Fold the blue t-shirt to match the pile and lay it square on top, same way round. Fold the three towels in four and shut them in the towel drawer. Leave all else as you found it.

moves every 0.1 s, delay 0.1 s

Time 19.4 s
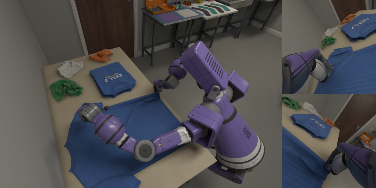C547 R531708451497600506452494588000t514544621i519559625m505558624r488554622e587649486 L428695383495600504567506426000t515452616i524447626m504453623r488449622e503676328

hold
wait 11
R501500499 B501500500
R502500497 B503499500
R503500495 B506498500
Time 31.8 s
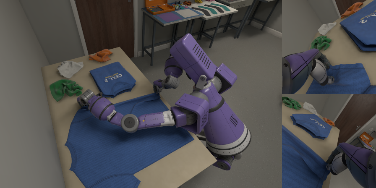C547 R531708451497600506452494588000t514544621i519559625m505558624r488554622e568647494 L410720427499600502570502429033t514476624i521428626m504427626r487427622e487685369

L502505497t504474492i500516496m500510497r500506500
L502504497t505469487i500519494m501513496
Lt503477489i500515495m501514497r500504500
L503503497i499513495m501512497r500505500
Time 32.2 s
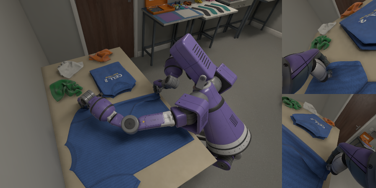C547 R530708451497600506452494588000t514544621i519559625m505558624r488554622e568647494 L410721426499600502570502429002t516454618i521441623m504432624r487434622e488686367

L503503497t503487494i499514495m500508498r501506499
L503503497t503487494i499515495m500507498r501506499
L502504497i499516494m500508498
L503505497t503486493i498518494m500509498r500505499
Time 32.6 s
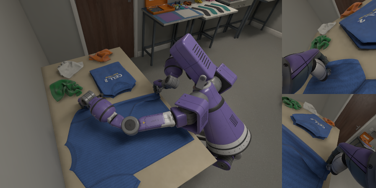C547 R530708451497600506452494588000t514544621i519559625m505558624r488554622e568647494 L411721425499600502570502429000t516449617i522440624m505439623r487438622e488686366

L503505497t503484492i498519493
L503505497t504483491i499520492m500510497r500504500
L503505496t504482490i499521491m500511496r500504500
L503505496r500504500
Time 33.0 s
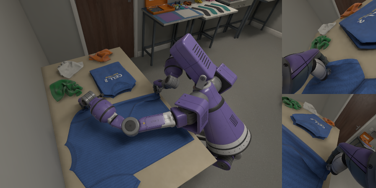C547 R531708451497600506452494588000t514544621i519559625m505558624r488554622e568647494 L412720425498600502570503429000t515449618i521440625m504439624r487441622e488686365

L504505496m501512496
L503505496
L503505496r501504499
Li500521491
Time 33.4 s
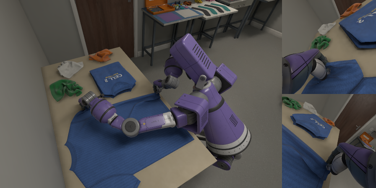C547 R530708451497600506452494588000t514544621i519559625m505558624r488554622e568647494 L412720424498600502570503429000t513448617i520441624m504438625r487442623e489686363

Lt506483491
hold
hold
Lt506483490i499522491m500514495r500503499
hold
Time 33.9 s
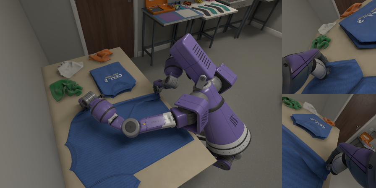C547 R530708451497600506452494588000t514544621i519559625m505558624r488554622e568647494 L412720424498600502570503429000t514447617i521441625m504438625r487444623e489686363

Lt505483490
Lt505483490m501515495r501502499
Lm501515494
Lt506483490r500502500
Lr500502500
hold
L500500499500500500500
L501501498
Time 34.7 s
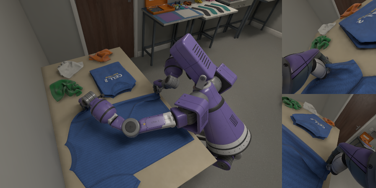C547 R531708451497600506452494588000t514544621i519559625m505558624r488554622e568647494 L412720424498600502570503429000t514446617i525447624m504438626r487447622e489686363

L502502496499500498500
L503499495m501515494
L502495495
L502491494r500502499
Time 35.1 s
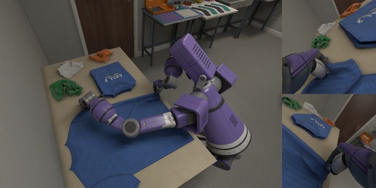C547 R530708451497600506452494588000t514544621i519559625m505558624r488554622e568647494 L413720423499600502570502428000t514445617i525447624m504438626r487447622e489686363

L503488492500500500500t506483490i495517492m500516493
L504486492
L504486491500500501500i497518491
L504485491500501501500t511483490i502520490m502519491r500501500
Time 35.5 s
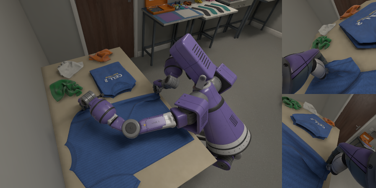C547 R530708451497600506452494588000t514544621i519559625m505558624r488554622e568647494 L414716421499600502569502428000t507445616i517446624m502436628r487448621e489685361

L504485490t511483490i501519491
L505484489501500500500
L505485490501500501500i497513494
L505485490t510485491
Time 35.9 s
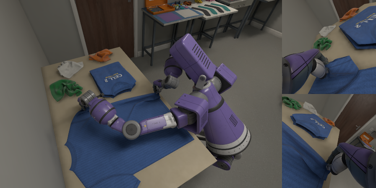C547 R530708451497600506452494588000t514544621i519559625m505558624r488554622e568647494 L415712418499600503568503427000t509443616i522452622m502433629r487449621e490684358

L505486490500500501500m502523490
L504487491m502524489r500501500
L503488493
hold
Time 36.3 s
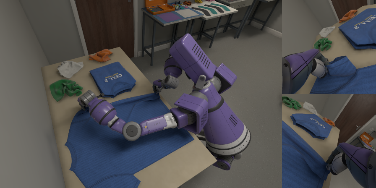C547 R530708451497600506452494588000t514544621i519559625m505558624r488554622e568647495 L416709416499600503567503426000t508440614i521458620m503432630r487450621e490683356

L502490494
hold
hold
L502491495501499502500
hold
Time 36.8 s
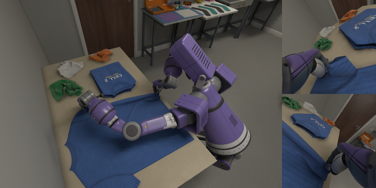C547 R530708451497600506452494588000t514544621i519559625m505558624r488554622e568647494 L416709416499600503567502426000t508440614i521458620m503431630r487450621e490683356

hold
hold
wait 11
L501490497
L499490499
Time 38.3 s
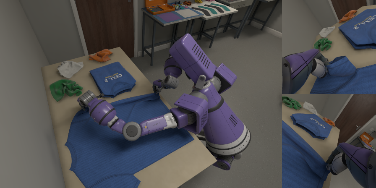C547 R530709451497600506452494588000t514544621i519559625m505558624r488554622e568647494 L416709416499600503566503425000t508440614i521458620m503431630r487450621e490683356

L497490501
L495491502
L493491505
L491492508
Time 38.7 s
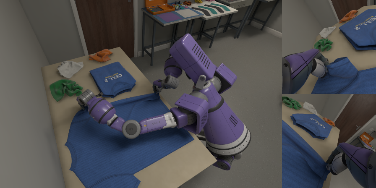C547 R530708451497600506452494588000t514544621i519559625m505558624r488554622e568647494 L415709417499600503567503425000t508440614i521458620m503433629r487450621e489682359

L490492509500498502500m502523490
L490492509
L490493510500497502500
L490494511500497502500i498506497
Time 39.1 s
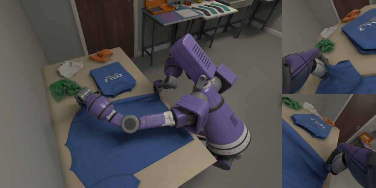C547 R530708451497600506452494588000t514544621i519559625m505558624r488554622e568647494 L411707421499600503568503426000t509440615i521458620m505434629r487450621e488681366

L490495510500497502500
L492495509500498502500
L494495506
L496495504500499502500i498505497
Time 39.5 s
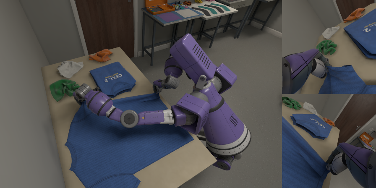C547 R530708451497600506452494588000t514545621i519559625m505558624r488554622e568647494 L407706425497600502570504429000t509440615i522459620m505435629r487450621e486679373

hold
L499498501i498506496
Li499508495
Li499507496
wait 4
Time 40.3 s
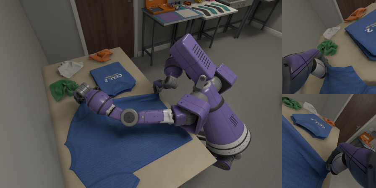C547 R530708451497600506452494588000t514545621i519559625m505558624r488554622e568647494 L406706426496600502571505429000t508440615i521458620m505435629r487450621e486678374

L500497500
L500495500
L500494500
L500493500
L500492500
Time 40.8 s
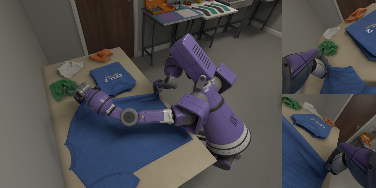C547 R530708451497600506452494588000t514545621i519559625m505558624r488554622e568647494 L406705426496600502571504429000t508440615i521458620m505435629r487450621e486678375

L500491500
L500491500
L500491500
L501491500
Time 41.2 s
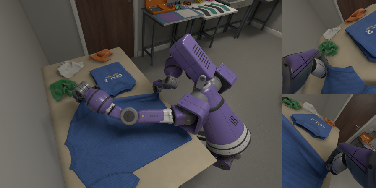C547 R530708451497600506452494588000t514545621i519559625m505558624r488554622e568647494 L406703426497600502571504429000t508440615i521458620m505435629r487450621e486677375

L501490500
L500489499
L500488500
L501488500
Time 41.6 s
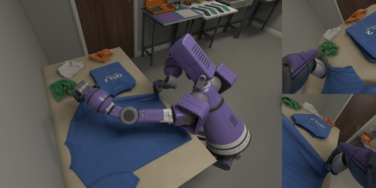C547 R530708451497600506452494588000t514545621i519559625m505558624r488554622e568647494 L405702426497600502571504429000t508440615i521458620m506435629r487450621e486676376

L501487499
L501487499
L501486499
L501484500
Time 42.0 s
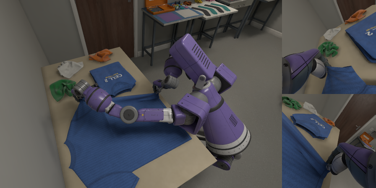C547 R530708451497600506452494588000t514545621i519559625m505558624r488554622e568647494 L406701426498600502571503429000t508440615i521458620m506434630r487450621e486675377

L501483500
L501483500t511487493i499507496
L501482499r500501500
L501480500
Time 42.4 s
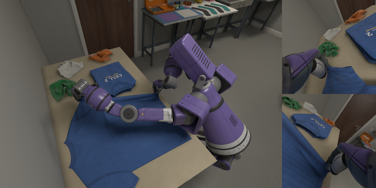C547 R530709451497600506452494588000t514545621i519559625m505558624r488554622e568647494 L405700426498600502571502429000t507440615i520458620m506434630r487450621e486674378

L502496499500500501500t512486492m498523488
L502498500501500502500i499508496m498524488
hold
hold
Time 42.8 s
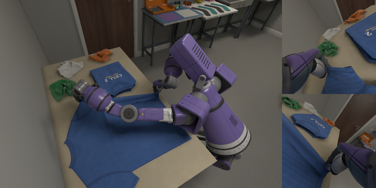C547 R530708451497600506452494588000t514545621i519559625m505558624r488554622e568647494 L406701426499600502570502429000t505441615i520459620m503435630r487451621e486674378

hold
Lt513485491
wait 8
L501492499500499503500
L502496498
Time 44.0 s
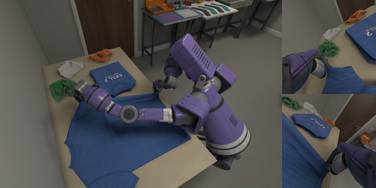C547 R530708451497600506452494588000t514545621i519559625m505558624r488554622e568647494 L406701426499600502570503429000t505441615i520460619m503435630r487451621e486675378

L503501497
L503504496
L503507496500500502500
L503509496
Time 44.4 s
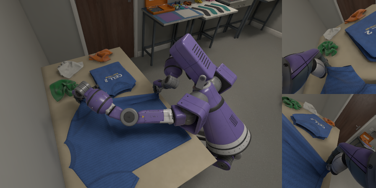C547 R530708451497600506452494588000t514545621i519559625m505558624r488554622e568647494 L406703426497600502571504430000t505441615i520460619m503435630r487451621e486677375

L504510496500500501500
L504511497
L503513496
L503513497
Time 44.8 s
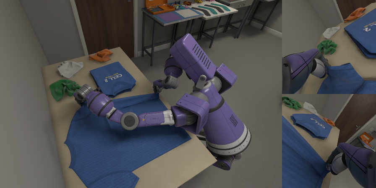C547 R530708451497600506452494588000t514545621i519559625m505558624r488554622e568647494 L408707425496600503571505429000t505441615i520460619m503436629r487451621e487681370

L503513497
L502508498
hold
hold
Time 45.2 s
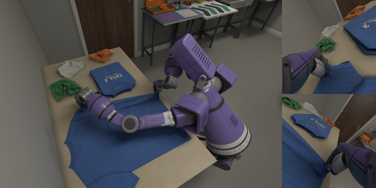C547 R530708451497600506452494588000t514545621i519559625m505558624r488554622e568647494 L409711424496600503571505430000t506441615i520460619m502436629r487451621e487683368

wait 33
L501499499
L502497498
L503496497
L503496497
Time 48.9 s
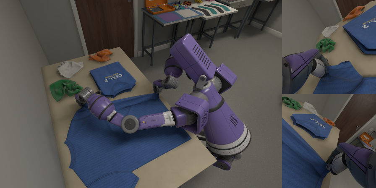C547 R530708451497600506452494588000t514545621i519559625m505558624r488554622e568647494 L409710423496600503571505429000t506441615i520460619m502436629r487451621e488683367

L502496496
L502495496
L503495497
L504495497
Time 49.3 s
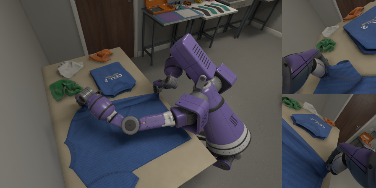C547 R530708451497600506452494588000t514545621i519559625m505558624r488554622e568647494 L410709422496600502571505429000t506441615i520460619m502436629r487451621e488683365

L503495496
L503494496
L503494496
L504493496
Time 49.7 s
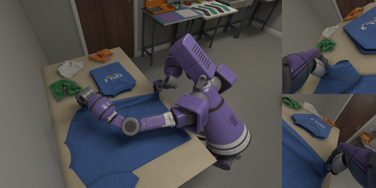C547 R530708451497600506452494588000t514545621i519559625m505558624r488554622e568647494 L411708421496600502571505429000t506441615i520460619m502435629r487451621e488683364

L504493495
L501498500
L498499500
hold
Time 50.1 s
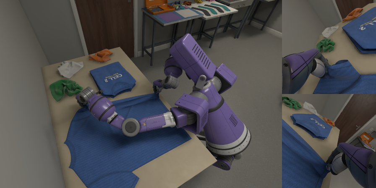C547 R530708451497600506452494588000t514545621i519559625m505558624r488554622e568647494 L412708421497600503570504429000t506441615i520460619m502435629r487451621e488683362

L500496499
hold
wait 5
L501498500
L501500502
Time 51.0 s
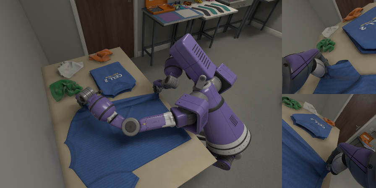C547 R530708451497600506452494588000t514545621i519559625m505558624r488554622e568647494 L412708421496600502570504429000t506441615i520460619m502435629r487451621e488683363

L502502505
L504505507
L505508509
L504510509
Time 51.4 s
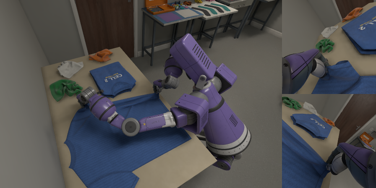C547 R530708451497600506452494588000t514545621i519559625m505558624r488554622e568647494 L413710423496600503571505429000t506441615i520460619m502436629r487451621e488684363

L503511509
L502510508499500499500
L502508506499501498500t513485492
L501506504
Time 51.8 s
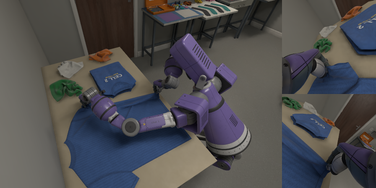C547 R530708451497600506452494588000t514545621i519559625m505558624r488554622e568647494 L414713426496600502571504429000t506441615i520460619m502436629r487451621e488686364

hold
L500501501
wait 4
L500501500500500499500t512488493i499505497m503521490
Lt511500502i500497502m502516493r500497500
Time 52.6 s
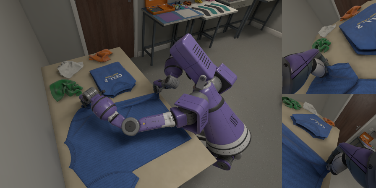C547 R530708451497600506452494588000t514545621i519559625m505558624r488554622e568647494 L414715427498600502570503429000t506440615i520460620m502436629r487451621e488686365

Lt509517508i501487505m501509495r500492500
L500500500t508523509i501484505m500507496r500492500
Lt510525508i500485504m501508495
Lt510522506i500486503m501507496
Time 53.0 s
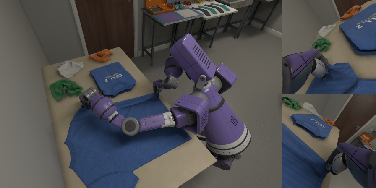C547 R530708451497600506452494588000t514545621i519559625m505558624r488554622e568647494 L414715427499600502570502429000t508449619i521451623m503438628r487445621e488686366

Lt505513502i499491501m500499499r500496500
Lt499503500i500498500m500497501
Lt498501499i500498499m500493501r500494500
Li500499500
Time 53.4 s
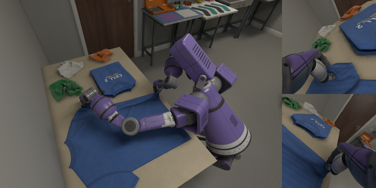C547 R530708451497600506452494588000t514545621i519559625m505558624r488554622e568647494 L414715427498600502570502429016t517471625i521437626m504441625r487440621e488686366

Lt499500500i500499500
hold
Lt499503500i500497500m500497500r500497500
hold
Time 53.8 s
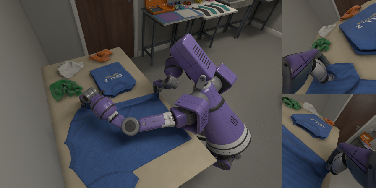C547 R530708451497600506452494588000t514545621i519559625m505558624r488554622e568647494 L414715427498600502570502429019t515470625i521436625m504436625r487436621e488686366

Lt500502500
hold
Lt500503500i500497500m500496500r500497500
L500499500
hold
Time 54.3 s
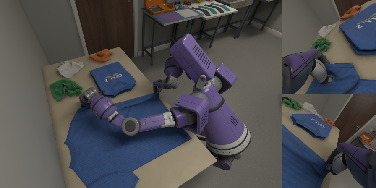C547 R530708451497600506452494588000t514545621i519559625m505558624r488554622e568647494 L414715427498600502570502429027t515474624i521432625m504432625r487432621e488686366

Lr500499500
Lt500503500i500497500m500497500r500496500
hold
Lt500503500
hold
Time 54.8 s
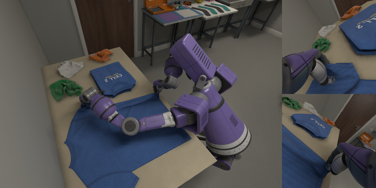C547 R530708451497600506452494588000t514545621i519559625m505558624r488554622e568647494 L414715427498600502570502429034t515478624i521428626m504428625r487427621e488686366

L498496500t500503500i500497500m500498500r500498500
L494489501
L490484501t500504500i500496500m500496500r500496500
L488482501
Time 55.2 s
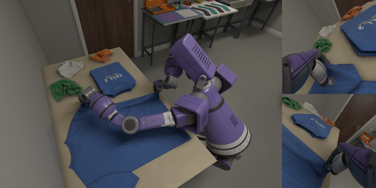C547 R530708451497600506452494588000t514545621i519559625m505558624r488554622e568647494 L413712427499600502570502429040t515481624i521425626m504426625r487425621e488685367

L486486501499498500500t500505500i500496500m500496500r500496500
L484492501499494500500i500496500m500496500r500496500
L483499500499491500500t500504500i500496500m500496500r500496500
L485504500500490500500t501503500i500497500m500497500r500497500
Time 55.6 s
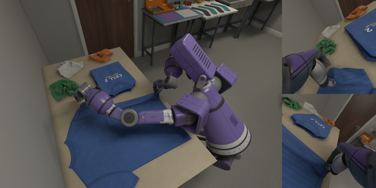C547 R530708451497600506452494588000t514545621i519559625m505558624r488554622e568647494 L407707427499600501573501431049t514485624i521421626m504421625r487421621e486680375

L488506500500491500500t501503500i500497500m500497500r500497500
L491506499500494500500
L495504499500496500500
Lt500501500
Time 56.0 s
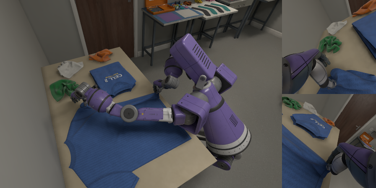C547 R530708451497600506452494588000t514545621i519559625m505558624r488554622e568647494 L402710427500600501581501441056t515489624i521417626m504417625r487417621e486678381

hold
hold
L500502500
L500504500
L500507499
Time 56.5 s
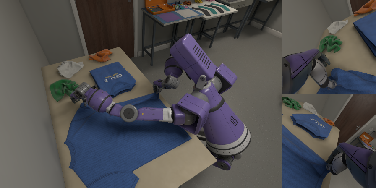C547 R530708451497600506452494588000t514545621i519559625m505558624r488554622e568647494 L402710427499600501581501442057t515489624i521417626m504417625r487417621e486678381

L501510499500499501500
L501513499
L501514499500498501500
L501513498
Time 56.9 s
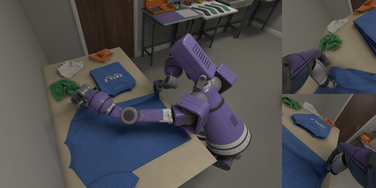C547 R530708451497600506452494588000t514545621i519559625m505558624r488554622e568647494 L402714427499600501582502442057t515489624i521417626m504417625r487417621e486681379

L501511499500499500500
L501508499
L501506500
hold
